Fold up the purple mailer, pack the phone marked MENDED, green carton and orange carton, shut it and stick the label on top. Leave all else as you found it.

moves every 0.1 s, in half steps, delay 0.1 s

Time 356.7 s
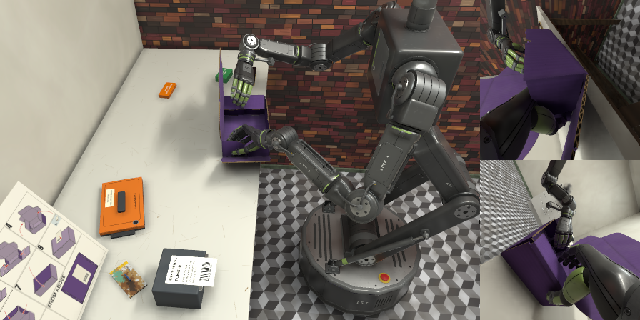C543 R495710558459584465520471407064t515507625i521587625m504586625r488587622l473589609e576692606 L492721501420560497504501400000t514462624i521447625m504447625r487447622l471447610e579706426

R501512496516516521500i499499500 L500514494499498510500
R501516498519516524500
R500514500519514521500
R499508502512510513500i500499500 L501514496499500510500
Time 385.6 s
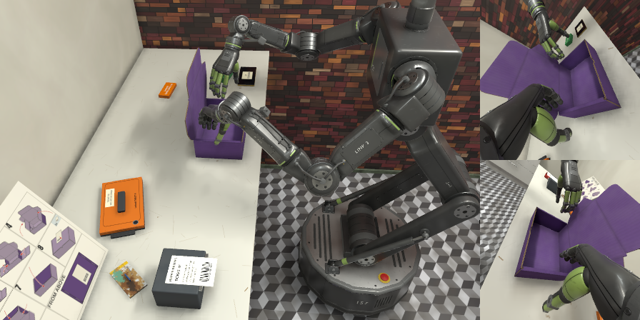C543 R487699567498600500448499415096t515491624i521603625m504603625r487603621l471602603e564680605 L476696493469595503524511404052t515487624i521420625m504420625r487420622l473417609e551688437

R529504603500552500500
R529504603501550498500
R530504601500550497500
R530504601498550499500
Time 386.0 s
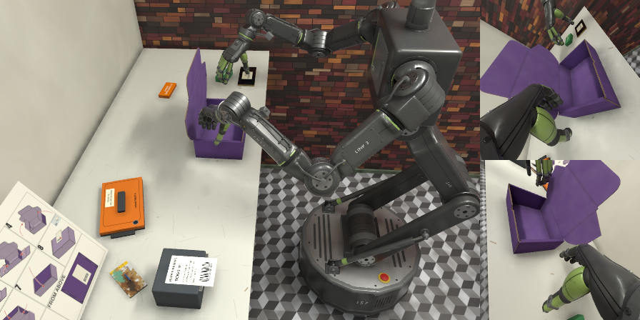C543 R494700593499600500417499445096t515491624i521603625m504603625r487603621l471602603e581684620 L476696493469595503524511404052t515487624i521420625m504420625r487420622l473417609e550688437

R530504601500552500500
R530506601501552498500
R530506601501550498500
R528504597500548500500
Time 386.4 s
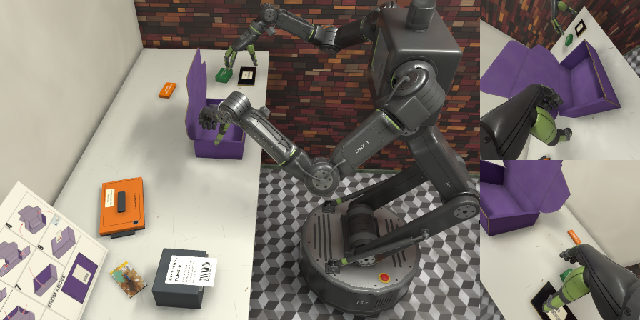C543 R499702613499600500403499477096t515491624i521603625m504603625r487603621l471602603e591684626 L476696493469595503524511404052t515487624i521420625m504420625r487420622l473417609e550688437

R522502579500540500500
R516500555501528498500
R510498529501514498500
R505498507500504500500
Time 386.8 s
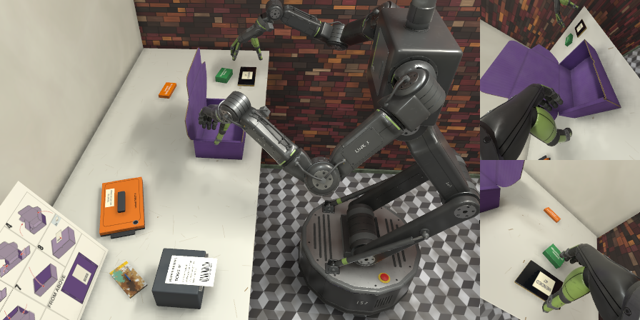C543 R504703631500600500400500506096t515491624i521603625m504603625r487603621l471602603e598683630 L476696493469595503524511404052t515487624i521420625m504420625r487420622l473417609e550688437

hold
hold
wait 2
R501498496
R501498493
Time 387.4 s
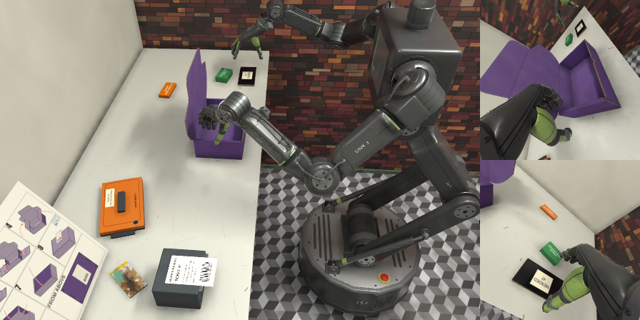C543 R505703632500600500400500508096t515491624i521603625m504603625r487603621l471602603e599683630 L476696493469595503524511404052t515487624i521420625m504420625r487420622l473417609e550688437

hold
hold
R501496498
hold
R501510498500502500500t500503501r500498500l501499501
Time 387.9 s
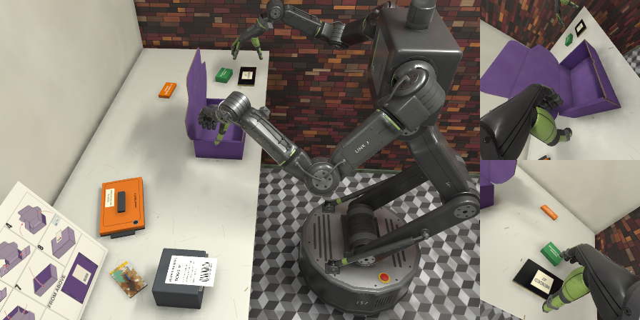C543 R505703631500600500400500508096t515491624i521603625m504603625r487603621l471602603e599683630 L476696493469595503524511404052t515487624i521420625m504420625r487420622l473417609e550688437

R501536498500504500500t500508502i500498501m500498500
R503562497500504500500t500503501i500501500m501500500
R501578498t500506501i500498500m500499500
R503574500500502500500t500510501i500495501m500497500
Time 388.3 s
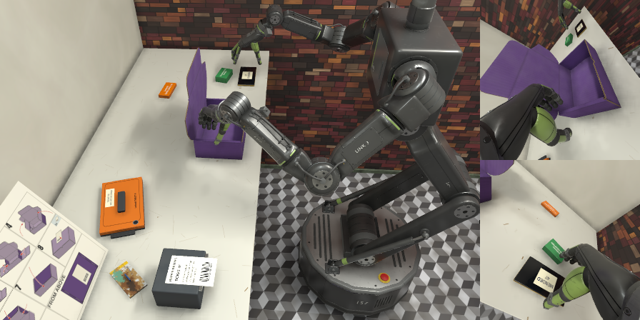C543 R505713631500600500401500510091t515496625i521602625m504602625r487601621l473600605e601687628 L476696493469595503524511404052t515487624i521420625m504420625r487420622l473417609e550688437

R501556498t500511501
R501530498t499493499i500503499m500499500
R501510498i500507498m500501500
hold
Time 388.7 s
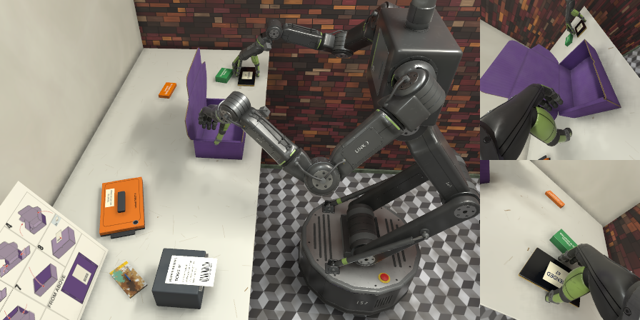C543 R505724631500600500401500511078t515504626i521593628m504599625r487601621l473600605e603690626 L476696493469595503524511404052t515487624i521420625m504420625r487420622l473417609e550688437

Ri500506498
hold
hold
R503498497
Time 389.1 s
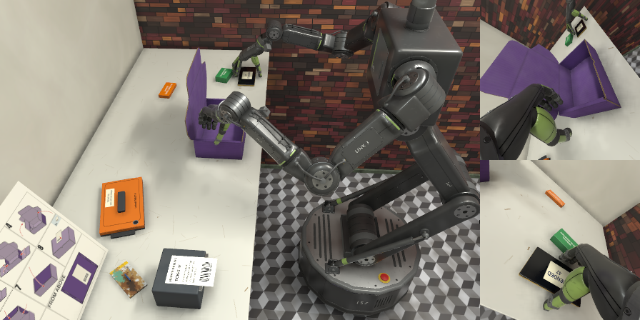C543 R505724631500600500401500511091t515493624i521597627m504600625r487601621l473600605e603690626 L476696493469595503524511404052t515487624i521420625m504420625r487420622l473417609e550688437

R501500498
R501502498
R501502498
R501502498
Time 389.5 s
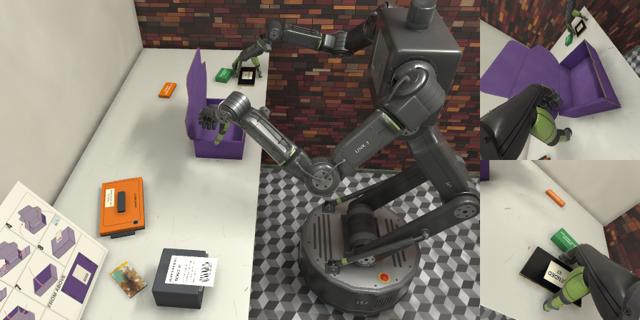C543 R505725631500600500401500511091t515493624i521597627m504600625r487601621l473600605e603690626 L476696493469595503524511404052t515487624i521420625m504420625r487420622l473417609e550688437

R501502498
Rm500501500
R503502497
Ri501508497
Ri501509497
R501502498t501500500i500506497
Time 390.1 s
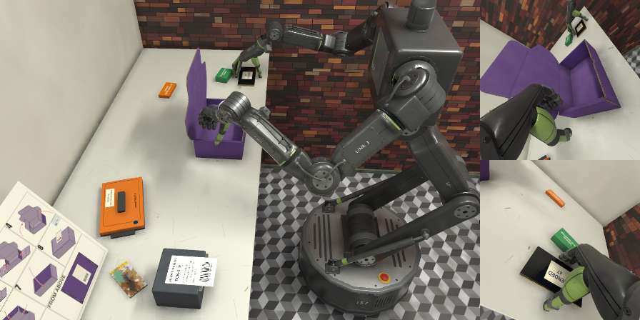C543 R505725631500600500401500511092t514493624i521598626m504600625r487601621l473600605e603691626 L476696493469595503524511404052t515487624i521420625m504420625r487420622l473417609e550688437

Ri500503499
Rt501505500i500499499m500495500r500494500l500496502
hold
Rt500505500r500494500l500496502
R504500498t500506500m500494500r500494500l500496502
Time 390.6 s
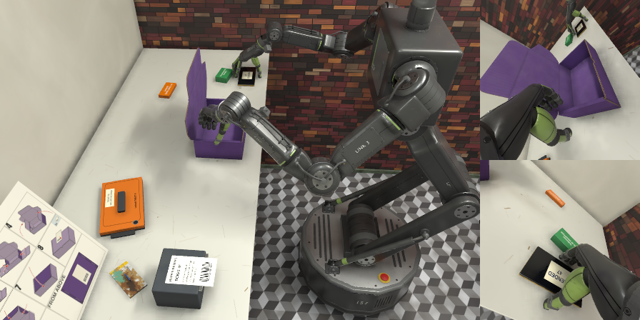C543 R504725632499600500401499511088t515495624i521597627m504599625r487597621l473597606e603691626 L476696493469595503524511404052t515487624i521420625m504420625r487420622l473417609e550688437

Rt500506500m500494500r500494500l500496502
Rt500506500i500508498m500494500r500494500l500496502
Rt500507500m500494500r500499500l500496501
Rt500507500m500494500l500495501
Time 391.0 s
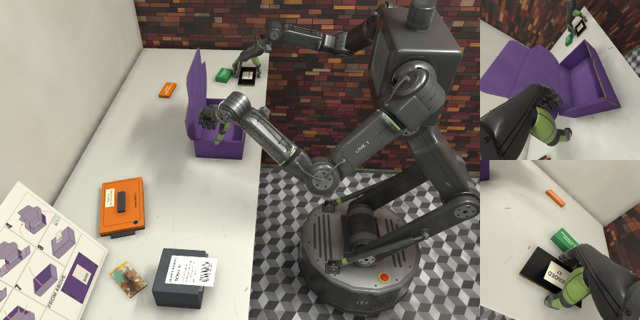C543 R505725631500600500401500511081t515500624i521599626m504593625r487590621l473591608e603690626 L476696493469595503524511404052t515487624i521420625m504420625r487420622l473417609e550688437

Rt500507500l500494500
Rt500507501m500495501r500501500l500494500
Ri500499501m500499501l500504499
Rt500515500i500494502m500496500l499509499
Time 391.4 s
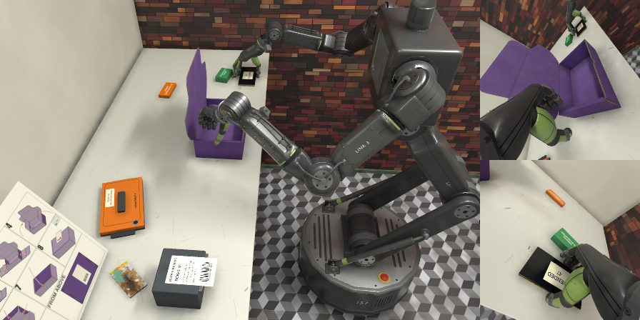C543 R505725631500600500401500511078t515504624i521603625m504590625r487591621l473584609e603690626 L476696493469595503524511404052t515487624i521420625m504420625r487420622l473417609e550688437

Rt501523499i500489503m500494500r500499500
R501500498t501525498i500489503m500492500r500498500
Rm500490499r500497500l501500500
Rm501487499r500495500
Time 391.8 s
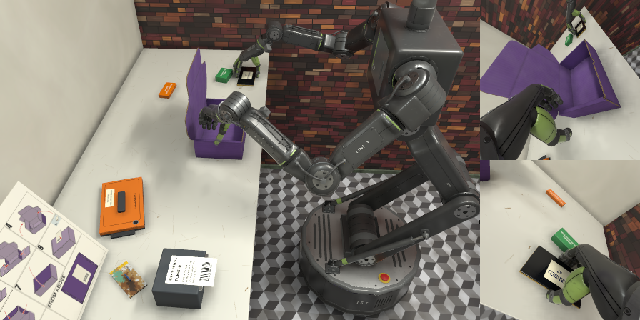C543 R505725631500600500401500511069t516509625i521594628m503592626r487591621l472593608e603690626 L476696493469595503524511404052t515487624i521420625m504420625r487420622l473417609e550688437

Rl500499500
Rt499521497
Rr501497500
R501486498 L504498495500498500500
R503462497 L509496489501492498500
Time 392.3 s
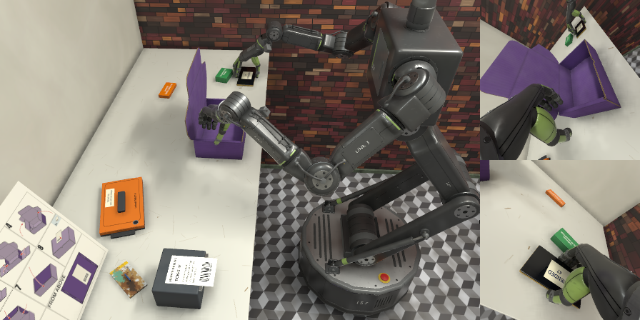C543 R505725632500600500401500511069t516509625i521594628m504592626r487591621l472592608e603690626 L476696493469595503524511404052t515487624i521420625m504420625r487420622l473417609e550688437

R501426498 L518494481504486495500
R503394497i500495501m501485498r500500501 L526492472505482494500
R501388480 L529492469505480494500
R494406451 L529492469504478493500
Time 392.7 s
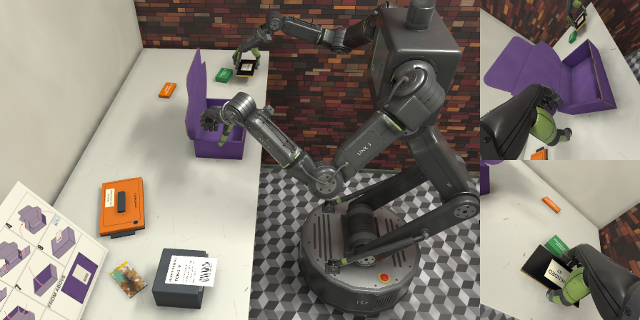C543 R505711631500600500401500511068t516510624i521595627m504593626r488589621l472592608e601686629 L479695490471596502533512406052t515487624i521420625m504420625r487420622l473417609e553690434

R486436420t498520498r500497500 L529494469504476493500
R480468400 L527494468505478494500
R477490387 L527492468505478494500
R478496383r499500500 L529492469505478494500
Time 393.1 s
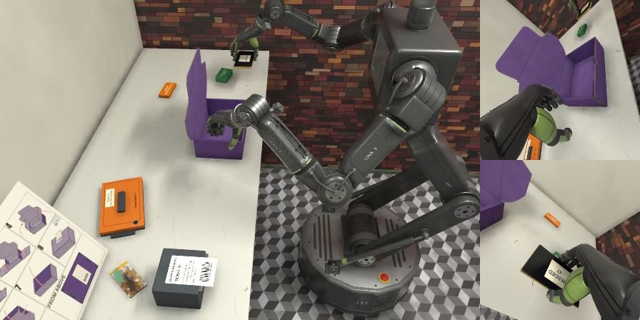C543 R502697616500600500401500511068t515510625i521594628m504592626r488589622l472592608e592684626 L485694483476597501549513414052t515487624i521420625m504420625r487420622l473417609e558693429

R480496384 L529492469505478494500
R480496384 L529492469504478493500
R479496385 L529494469504478493500
R479496385 L529494469505476494500
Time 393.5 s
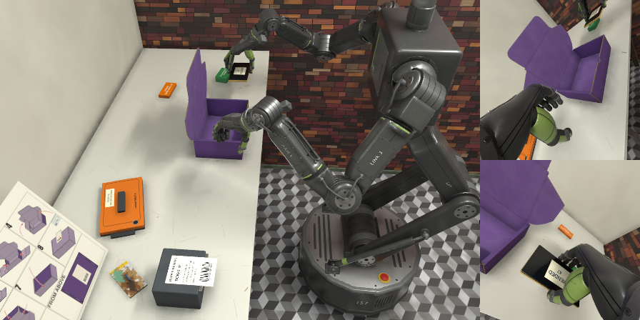C543 R496697591500600500401500511068t515510625i521594628m504592626r487589622l472592608e580688615 L492693477481598501564513424052t515487624i521420625m504420625r487420622l473417609e563695425

R479496385 L529492472505478494500
R479496385499500502500 L527492471504478493500
R480496387 L527492471504478493500
R480496387t501521498 L529492472504478493500e518508494
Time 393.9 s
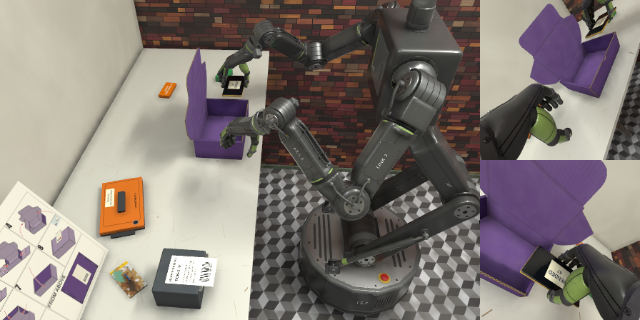C543 R491697565500600500401500511068t515510625i521594628m504592626r487589622l472592608e568689600 L497691470485599501577512437052t515487624i521420625m504420625r487420622l473417609e568696422

R479494385e451470443 L529492472505478494500e517508496
R479496385500498500500e446446462 L529494472505478494500
R483496402e453446466 L526494475504480493500
R488496427e471468460 L521494481502484494500
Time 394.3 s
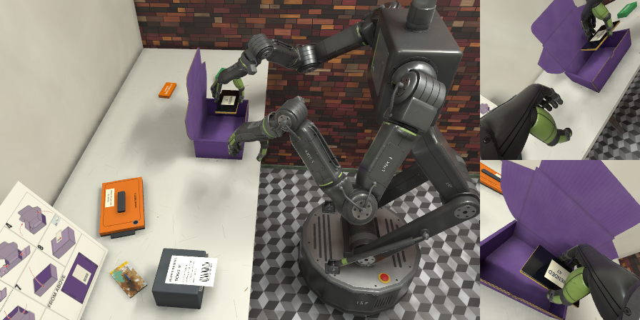C543 R486697540500600501401500511068t515510625i521594628m504592626r487589622l472592608e558682587 L504690464490599503587510451052t515487624i521420625m504420625r487420622l473417609e572698420

R493498455e486488467 L513494490501490498500
R500498482 L507496498
hold
R502496504
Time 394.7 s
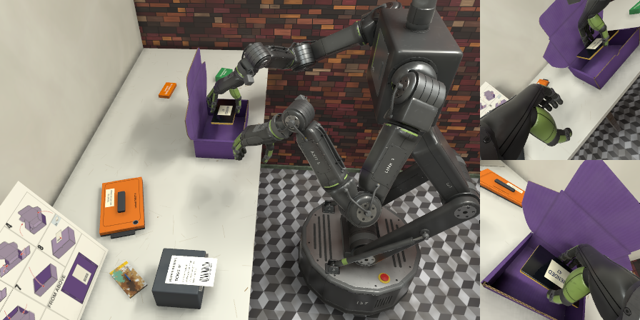C543 R484697528500600501401500511068t515510625i521594628m504592626r487589622l472592608e553678581 L506690461492600504591509459052t515487624i521420625m504420625r487420622l473417609e574698419

hold
R495508503
R484526507
R481544507
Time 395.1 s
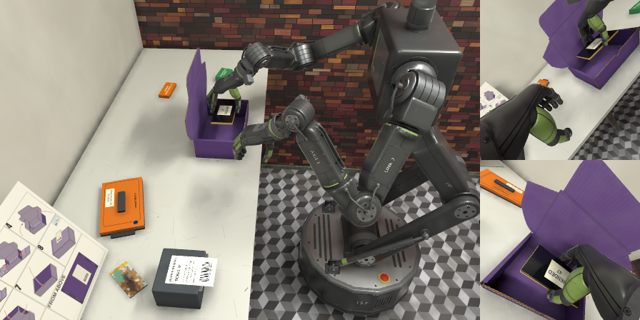C543 R483698529500600500401500511068t515510625i521594628m504592626r487589622l472592608e554678581 L506690461492600503591509459052t515487624i521420625m504420625r487420622l473417609e574698419

R489558504499500502500
R497566500
R500566503
R503558503
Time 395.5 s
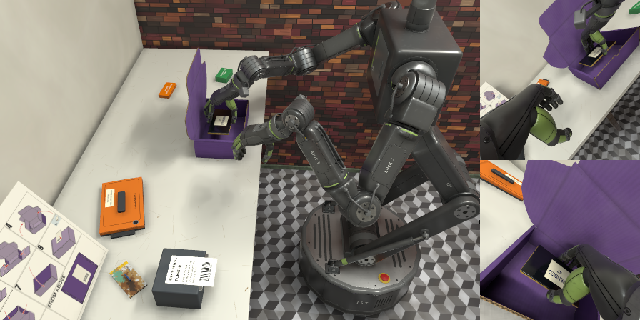C543 R480711529500600500401500511068t515510625i521594628m504592626r487589622l472592608e556683580 L506690461492600503591509459052t515487624i521420625m504420625r487420622l473417609e574698419

R503546503
R502526501
R502508501
hold
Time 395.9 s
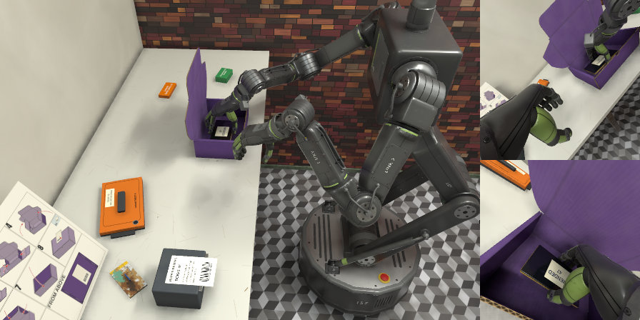C543 R480721529500600500401500511068t515510625i521594628m504592626r487589622l472592608e559687580 L506690461492600503591509459052t515487624i521420625m504420625r487420622l473417609e574698419

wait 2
R502496501
R502498501
R502504501
R502508501
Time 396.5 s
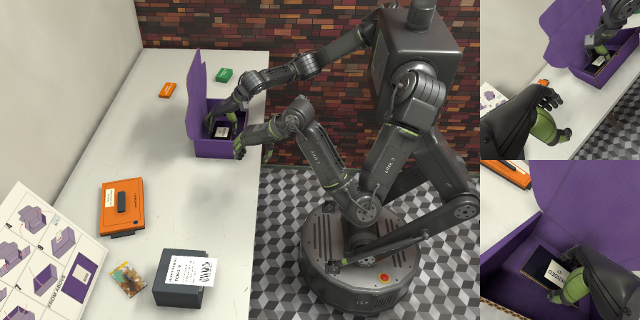C543 R480722529500600500401500511068t515510625i521594628m504592626r487589622l472592608e559687580 L506690461492600503591509459052t515487624i521420625m504420625r487420622l473417609e574698419

R503508500
R503508500
R502508501
R502496501
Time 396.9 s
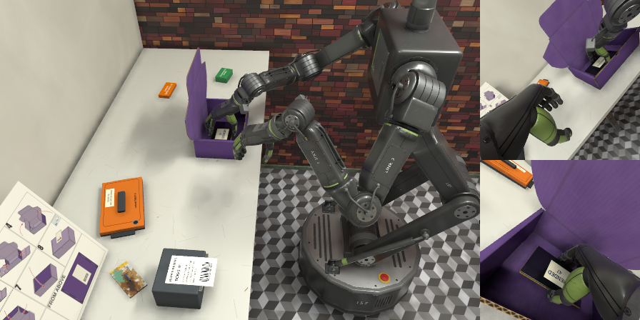C543 R480724529499600500401499511068t515510625i521593628m504592626r487589622l472592608e560688579 L506690461492600503591509459052t515487624i521420625m504420625r487420622l473417609e574698419

hold
hold
R503500503
Rt499520497i499494501m500489499r501497500l500499501
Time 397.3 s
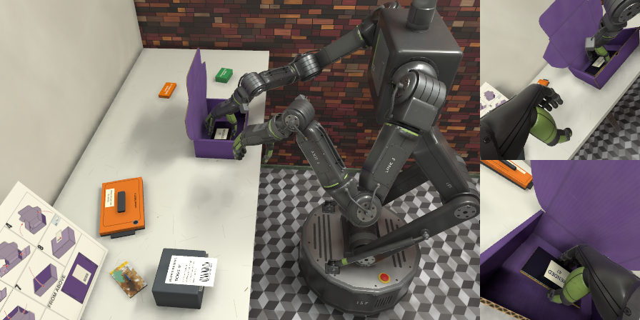C543 R480723529499600500401499511065t515511625i521594628m504589625r487589622l472592608e560688579 L506690461492600503591509459052t515487624i521420625m504420625r487420622l473417609e574698419

hold
R502498501500500500500
Ri500493501m500488499r500502500
hold
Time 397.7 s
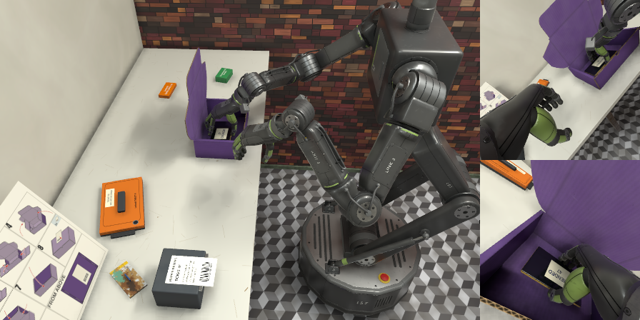C543 R480723529498600500401498511065t514512625i520594628m504590625r488586622l472591608e560688579 L506690461492600503591509459052t515487624i521420625m504420625r487420622l473417609e574698419

hold
R502496501500500500500t501518497m500487498r500499500
hold
hold
hold
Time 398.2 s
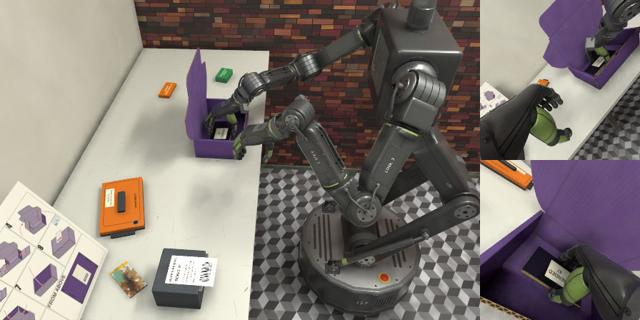C543 R480723529498600500401498511064t515513624i520593628m504590625r488587622l472591609e560688579 L506690461492600503591509459052t515487624i521420625m504420625r487420622l473417609e574698419

Rr500501500
R502498501t500510499i500496500m500493499
Rt500501500i500499500m500499500r500501500
Rt500498500i500502500m500502500r500502500l500502499
Rt500496500i500504500m500504500r500504500l500504498
Rt500488500i500505499m500508500r500508500l500506498
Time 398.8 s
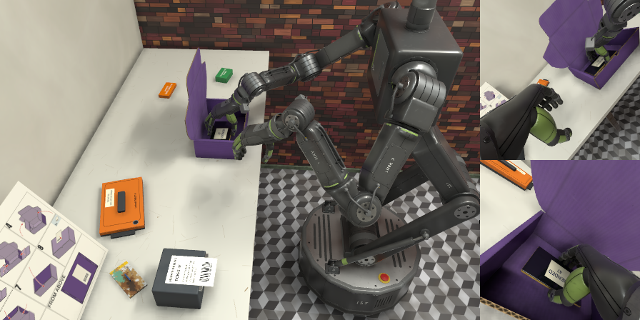C543 R480723529498600500401498511066t515511624i520594627m504590625r488588622l472591608e560688579 L506690461492600503591509459052t515487624i521420625m504420625r487420622l473417609e574698419

Rt500486500i500507498m500509500r500507500
Ri500507498m500504500
Ri501503499m500499500
Rt501499500i501499500
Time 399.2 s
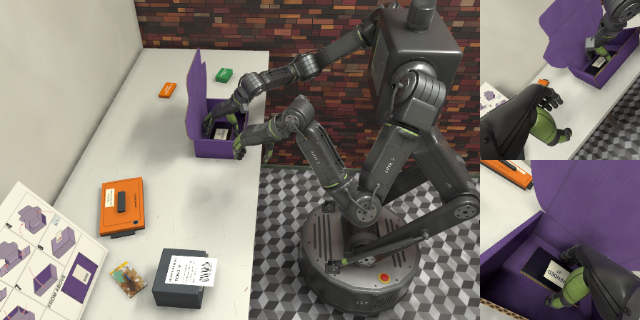C543 R480723529498600500401498511087t514498624i520601626m504599625r488596622l472597606e560688579 L506690461492600503591509459052t515487624i521420625m504420625r487420622l473417609e574698419

Ri501498500
Ri500495500
hold
hold
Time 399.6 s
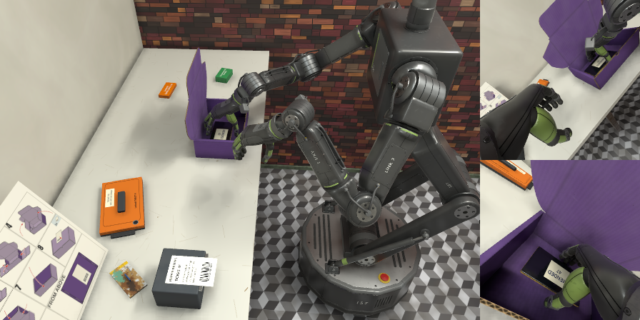C543 R480723529498600500401498511086t515497624i521599626m504596625r488596622l472597606e560688579 L506690461492600503591509459052t515487624i521420625m504420625r487420622l473417609e574698419

hold
R503498503
R503498505500502497500
hold
R500498503498500499500
R502498501
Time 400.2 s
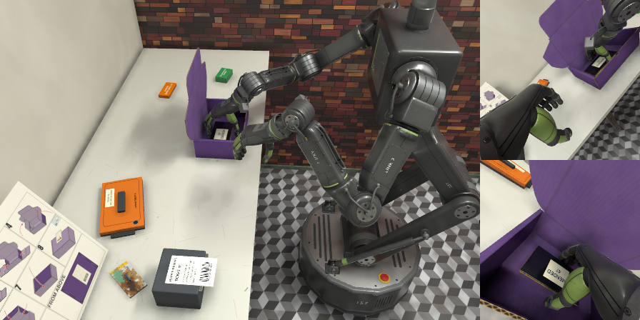C543 R480723530500600500401500512084t515497624i521596626m504596625r488596622l472597606e560687579 L506690461492600503591509459052t515487624i521420625m504420625r487420622l473417609e574698419

hold
R503494503
R503480503
R505456504
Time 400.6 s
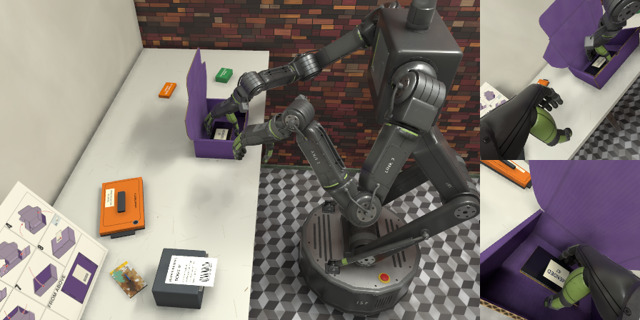C543 R480722530500600500401500511084t515497624i521596626m504596625r488596622l472597606e559687579 L506690461492600503591509459052t515487624i521420625m504420625r487420622l473417609e574698419

R503424505
R505400509t500504500i500496500m500496500r500496500l500499501
R511404533500502500500t500506501i500498500m500499500l500497501
R517426567500504500500t500503500i500498500m500497500r500497500l500499500
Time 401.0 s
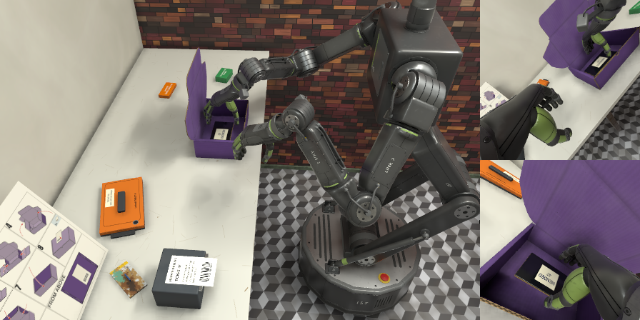C543 R480708530500600499401500511083t515498624i521595626m504596625r488596622l472597606e556683580 L506690461492600503591509459052t515487624i521420625m504420625r487420622l473417609e574698419

R522458595500504500500t500506500i500498500l500499501e515492570
R526484608501506498500t500500499i500499500e528500581
R528494613501506498500t500505500i500497500m500498500
R528496610500506500500t500497500i500500499m500499500
